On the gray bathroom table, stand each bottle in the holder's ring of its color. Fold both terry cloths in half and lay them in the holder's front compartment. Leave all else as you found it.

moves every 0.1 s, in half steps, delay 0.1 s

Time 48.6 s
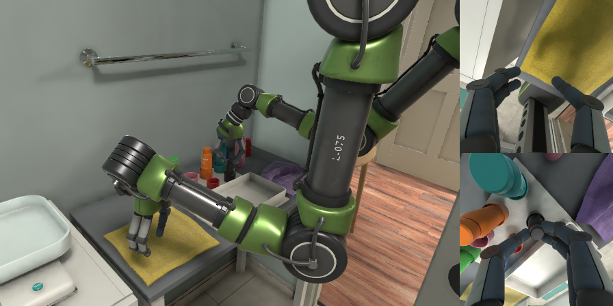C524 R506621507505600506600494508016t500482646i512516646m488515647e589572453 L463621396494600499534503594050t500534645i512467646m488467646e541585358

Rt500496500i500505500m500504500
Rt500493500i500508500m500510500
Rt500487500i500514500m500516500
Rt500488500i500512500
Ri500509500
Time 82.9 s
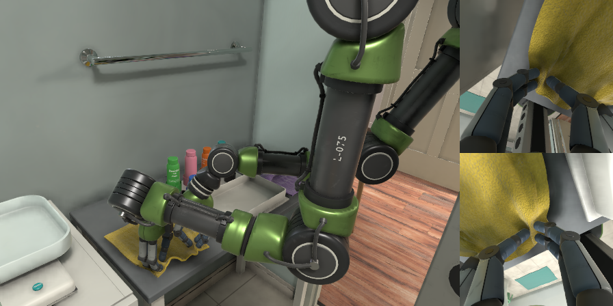C524 R486639419503600501594497534005t500481645i512504647m488503648e586576425 L464639398498600497534503594011t500525645i512497647m488496647e542585358

Rt500511496i500492495m500491495 Lt500488497i500508496m500509496
Ri500493497m500492496 L504500501t500490497
Lt500493497i500506497m500506497
Lt500493498
hold
R503496500 L502498501i500505498
R500484503 L500484503
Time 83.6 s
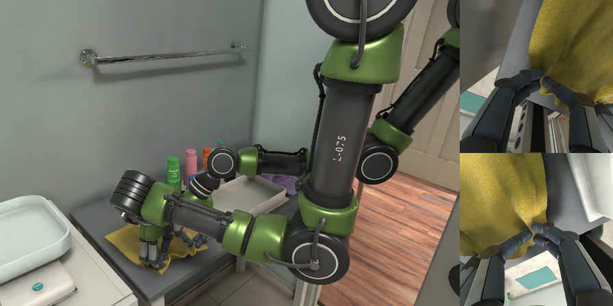C524 R485639419503600501594497534000t500484644i512500646m488501646e586576425 L465639398499600497535503594000t500518644i512501645m488501645e542585358

R497468505 L497468505
R493442510 L494442508
R491420513 L491420513500500503500t500493498m500506498
R489402519 L489402519504500508500
R487392525 L487392525507500510500
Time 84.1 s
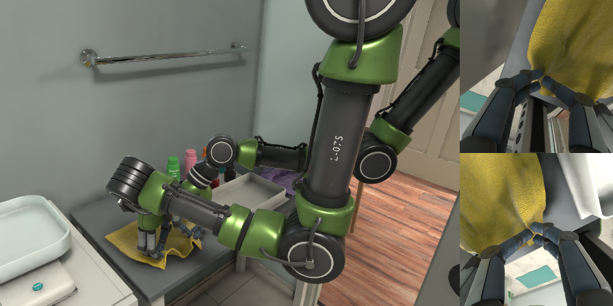C524 R484631421503600501594497534000t500485644i512500645m488500646e586575425 L463631400498600497535503594000t500517644i512501645m488501645e540585358

R485386531 L488388531511500515500i500506498
R484386536 L488386533513500519500m500506497
R485386538 L492386536515500523500
R491388540 L495388538515500523500t500492497i500506497
R505392545 L507392545513500519500
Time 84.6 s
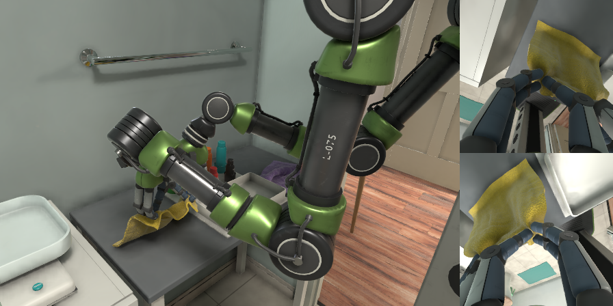C524 R480606428503600501594497534000t500485644i512500645m488500646e579572428 L460607407486599506534500594000t500518644i512502645m488502645e536585360

R522398552 L526400550511500515500
R548416556 L551416556507500510500
R572436561 L573436559502500504500
R593462559 L592460561498500496500
R603480556 L601480558494500491500
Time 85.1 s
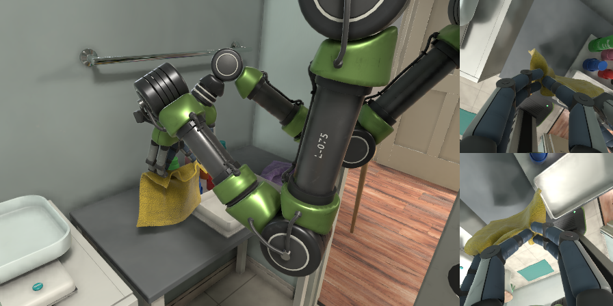C524 R486586439503600501594497534000t500485644i512500645m488500646e577570433 L466586418475596512534497594000t500518644i512502645m488502645e535585361

R608494552501500498500 L607494554492500487500
R608502552 L609500551492500484500
R609506551 L609502551492500484500
R610506552 L609504551492500484500
R610504552 L609504551492500484500
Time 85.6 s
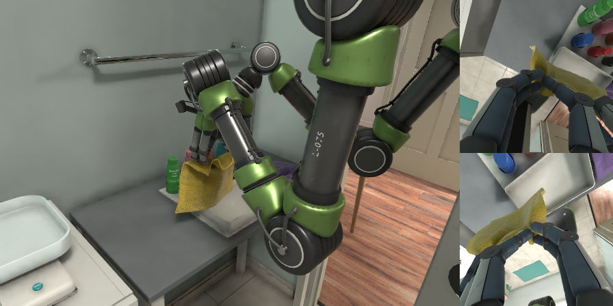C524 R509584451503600501594497534000t500485644i512500645m488500646e592578436 L490584430484598506534499594000t500518644i512502645m488502645e537585362

R610504552 L609504551492500484500
R607506549 L607506549492502484500
R602510543 L602508546490502486500
R585520529 L584518533494500488500
R566530515 L564528516496500492500
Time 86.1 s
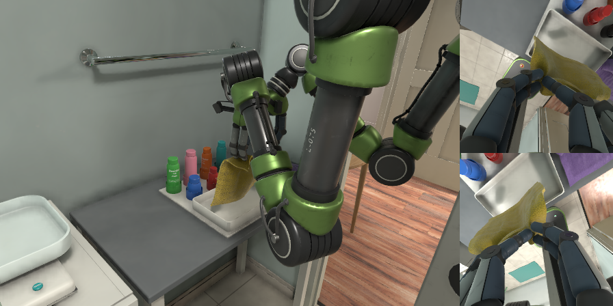C524 R533585462503600501594497534000t500485644i512500645m488500646e608583435 L513586441495600499535503594000t500518644i512502645m488502645e537585365

R543532501 L540534502
R525528496 L525530493
R511518495 L510518493501500498500
hold
R501502498
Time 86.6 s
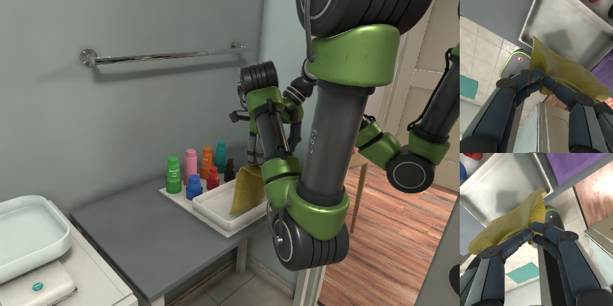C524 R543591464503600501594497534000t500485644i512500645m488500646e617585431 L523592442498600497535504594000t500517644i512502645m488502645e539585361

hold
hold
hold
hold
R500500497
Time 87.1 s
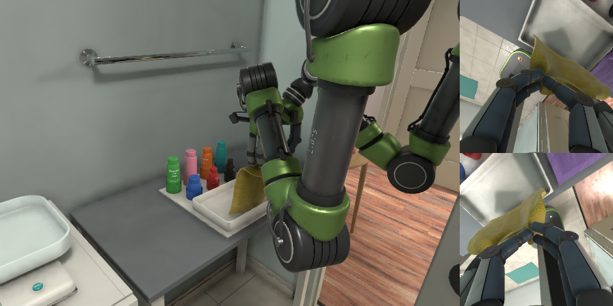C524 R543592464503600501594497534000t500485644i512500645m488500646e618585431 L523592442499600497535503594000t500517644i512502645m488502645e539585360

hold
R500500497
hold
hold
hold
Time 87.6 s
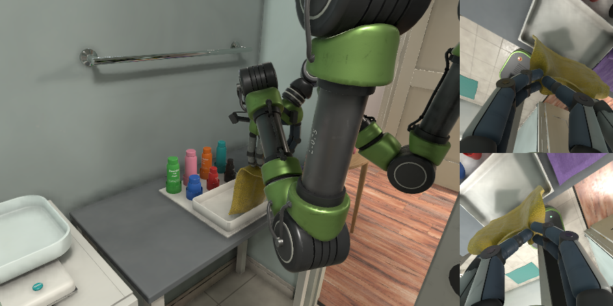C524 R543592463503600501594496534000t500485644i512500645m488500646e618585431 L523592442499600497535503594000t500517644i512502645m488502645e539585360

hold
hold
hold
hold
hold
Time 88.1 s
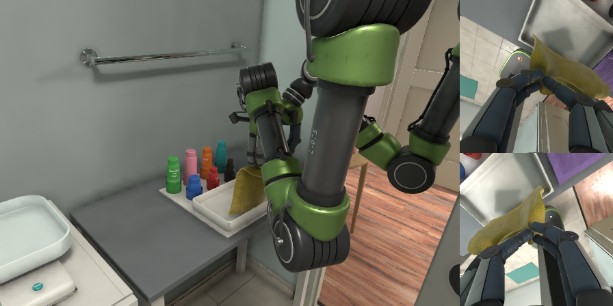C524 R543592463503600501594496534000t500485644i512500645m488500646e618585431 L523592442499600497535503594000t500517644i512502645m488502645e539585360

hold
R501512498 L502512501
R496526502 L498526503
R484536516 L484536516
R469538530 L469538527
R455534542 L455536542
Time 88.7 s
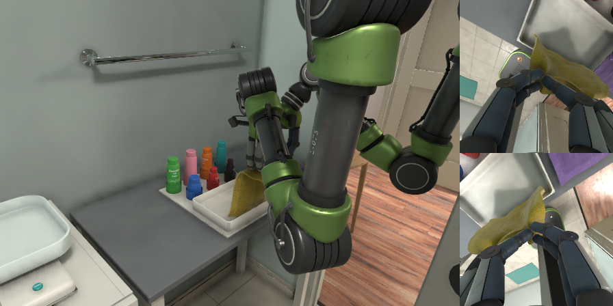C524 R542596464504600501594496534000t500485644i512500645m488500646e619585431 L522596443499600497535503594000t500517644i512502645m488502645e539585359

R449532547 L449532547
R448532549 L447530550
R449534547 L449532547
R451538544 L450538546
R451542544 L453544542
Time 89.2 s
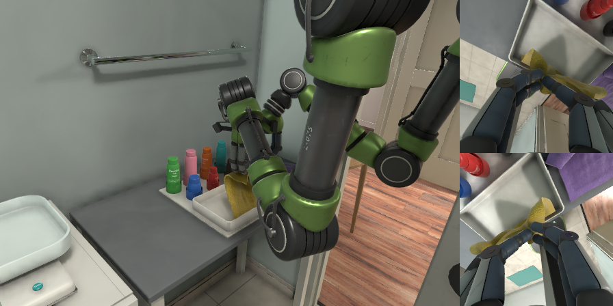C524 R531604475504600501594496534000t500485644i512500645m488500646e611583436 L511603454499600497535503594000t500517644i512502645m488502645e536585368

R454546544 L455546542
R455548542 L457548540
R459546540 L458546539
R463542535 L460544535
R471532526 L470532528
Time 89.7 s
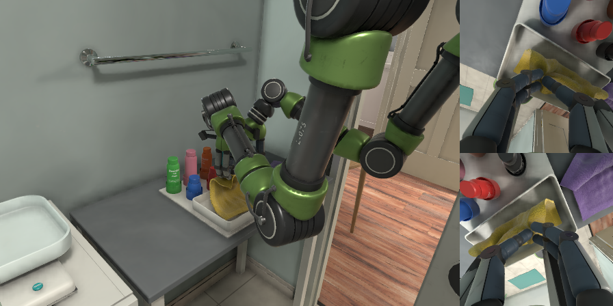C524 R520614485504600501594496534000t500485644i512500645m488500646e603580442 L501614464499600497535503594000t500517644i512502645m488502645e532584375

R480522518 L482522519
L491510509
hold
R500498500
hold
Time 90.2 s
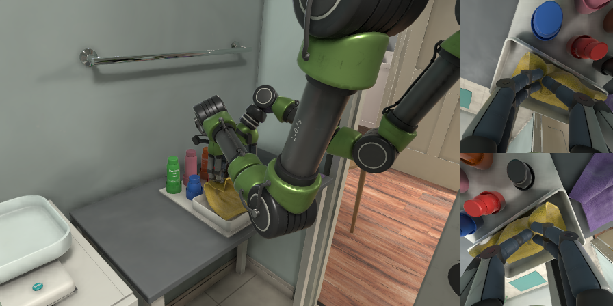C524 R516619489503600501594496534000t500485644i512500645m488500646e600579445 L496619468499600497535503594000t500517644i512502645m488502645e529583378

hold
hold
hold
R509502491500502500500 L510502493
R519504484499506502500 L518504486
R533510474499510502500 L533510474
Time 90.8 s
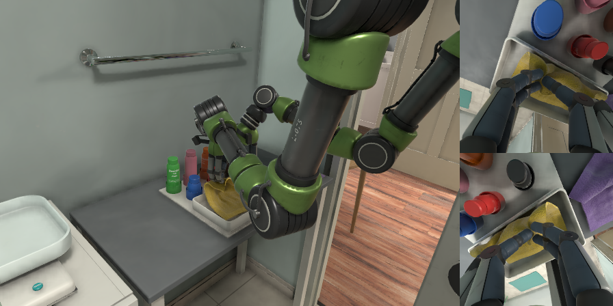C524 R517619488503600501594496533000t500485644i512500645m488500646e600579444 L497619467499600497535503594000t500517644i512502645m488502645e530583378

R543514467500514503500 L542512469
R550516462502514501500 L550516462501500498500
R553516460500516500500 L551516460
R552518461500516500500 L551520460
R547524465499516502500 L547524465
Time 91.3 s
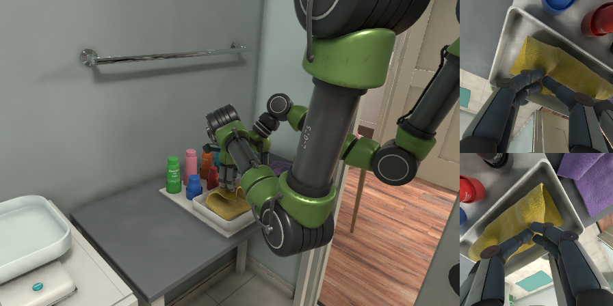C524 R526622481502600501597498523000t500485644i512500645m488500646e610583437 L506623460499600498535502594000t500517644i512502645m488502645e535585369

R531536478 L531534478
R511546491500506500500 L510544493
R491548509 L491548509503500500500
R483546517 L480546518
R483534517 L480534518
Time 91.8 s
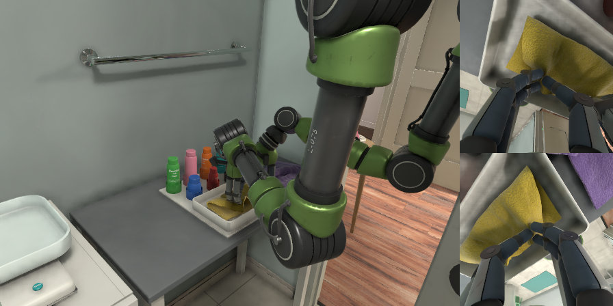C524 R530631478502600500599498517000t500485644i512500645m488500646e617585432 L510631457500600498535502594000t500517644i512502645m488502645e538585363

R487522511 L486524512
R495510504
R499504502 L500504500
hold
hold
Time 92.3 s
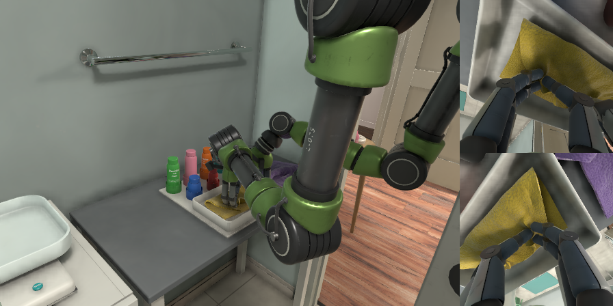C524 R528635480502600500599498517000t500485644i512500645m488500645e615584434 L508635460500600499535501594000t500517644i512502645m488502645e537585365

Rt500507498i500496498 Li500505497
R504502501t500502499i500503499m500502499 L500500497t500497499i500497500m500497500
R506502502t500493501i500517501m500517501 L497500493t500505501i500482502m500482502
R509502504t500486502i500525502m500525502 L495500489t500511501i500473501m500473501
R512500504t500485502i500522501m500522501 L495500489t500513502
R512500504t500487501i500522500m500522500 L495502489t500511501i500477500m500477500
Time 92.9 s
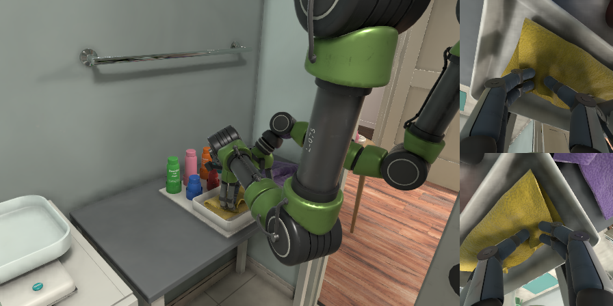C524 R528635481502600500599498517021t500477645i512515646m488515646e615584434 L507635459500600499535501594021t500523645i512485646m488485646e537585365

R512500504t500491501i500518500m500518500 L495502489t500508501i500482500m500482500
R509500504i500514500m500514500 L495500489i500485500m500486500
R509500504t500497500i500506500m500506500 L495500489m500491500
R509500504t500505499i500494500m500495500 L494500491t500497499i500501500m500501500
R509500504t500511498i500488500m500489500 L494500491t500491498i500510500m500509500
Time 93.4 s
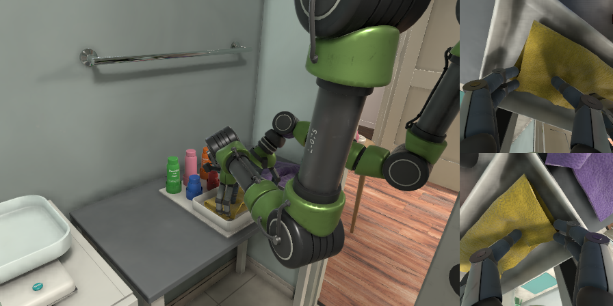C524 R531635482502600500599498517050t500467645i512535646m488534646e616584433 L506635457500600499535501594052t500533646i512464646m488464646e537585363

R509500504t500513497i500487499m500487499 L496498492t500486497i500514499m500513499
R506492502 L497492493
R504482501t500506499i500495499 L501482496t500492498i500507499m500507499
R503466500t500501501i500498500m500498500 L501466498t500497500m500504500
R503454502 L506452502t500500501i500502500
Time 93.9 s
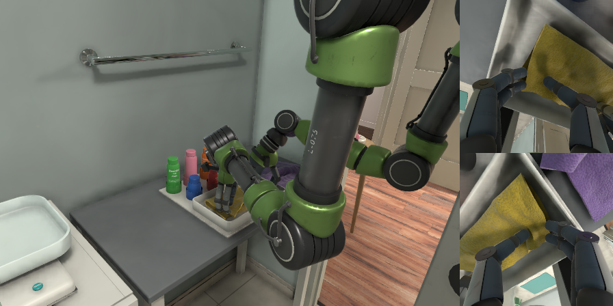C524 R532634483502600500599498517024t500480643i512522645m488521645e617584433 L505634455500600499535501594024t500519643i512478645m488478645e538585363

R513444512500504500500t500491503i500506502m500507502 L520444514t500510503i500494502m500494502
R529442525500508500500t500491502i500507502 L538450530499500502500
R552458547500512500500i500506501 L563470550
R572478564501516498500 L584490568
R583498576501518498500 L597502577m500499500
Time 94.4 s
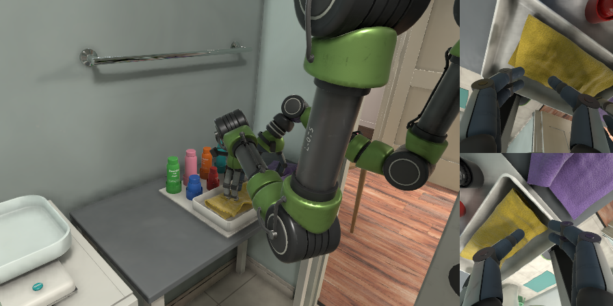C524 R538623488502600500599498512039t500471646i512527647m488527647e617584434 L512625461499600498535502594038t500528645i512473647m488473647e537585366

R588506580502518497500 L602502580500502500500t500501500
R590512581502518497500 L602496580
R592512581505518496500 L601488582
R594510579508518496500 L600484581500500500500
R593508576508518496500 L600486581
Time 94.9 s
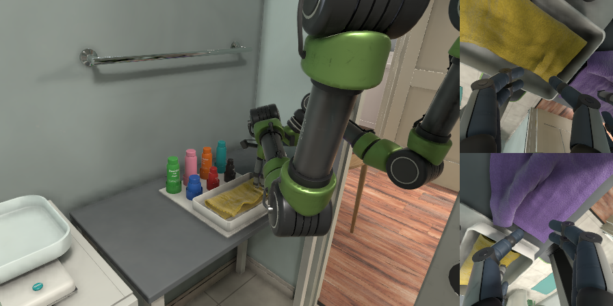C524 R558625506504600502600497498040t500471646i512528647m488527647e621585435 L535624480498600498536503593040t500529646i512472647m488472647e537583378

R595508573511518495500 L601498579
R592512571511518495500 L600514576
R581528558510516497500 L589538568501498498500
R563546545507512497500 L574558555
R540554526507508497500 L548568536
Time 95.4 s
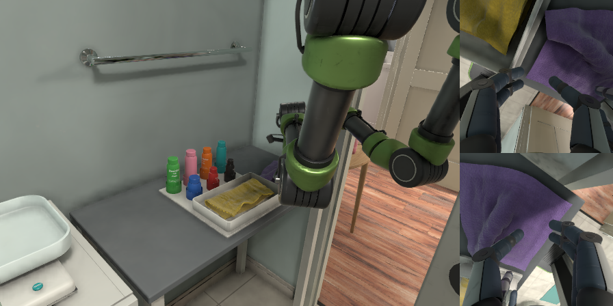C524 R578629522506600507599495484040t500471646i512528647m488527647e623585436 L556627497498600497535504594040t500529646i512472647m488472647e542578395

R518552513 L524564517
R506540502 L507550505
R500528497 L501532498
R500514497500500500500 L500516497500500500500
hold
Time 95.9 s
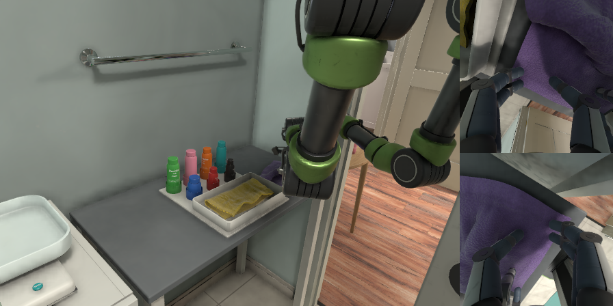C524 R582639525508599509598494482040t500471646i512528647m488528647e624585435 L561639500499600497535503594040t500529646i512472647m488472647e545576400

hold
hold
Rt500505500i500495500m500495500 L501502498t500495500i500505500m500506500
R498502496
Rt500505500i500495500m500494500 L503502500t500495500i500506500
Rt500506500i500495500m500494500 Lt500495500i500506500m500506500
